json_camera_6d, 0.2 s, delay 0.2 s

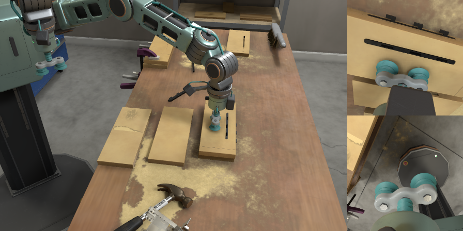R -312 -117 831, 0 80 60, -80 36 -47, 40. L 125 21 975, -1 80 61, -15 60 -79, 40. Camera 642, 0 -80 -60
{"right": {"position": [-0.312, -0.117, 0.831], "rotation": [0.594, 0.487, -0.641, -0.805, 0.357, -0.474], "gripper": 0.040}, "left": {"position": [0.125, 0.021, 0.975], "rotation": [0.989, 0.098, -0.110, -0.147, 0.598, -0.788], "gripper": 0.040}}

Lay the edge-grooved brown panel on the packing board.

{"right": {"position": [-0.313, -0.118, 0.831], "rotation": [0.594, 0.486, -0.641, -0.805, 0.358, -0.474], "gripper": 0.040}, "left": {"position": [0.048, 0.012, 0.956], "rotation": [0.989, 0.098, -0.111, -0.148, 0.599, -0.787], "gripper": 0.040}}
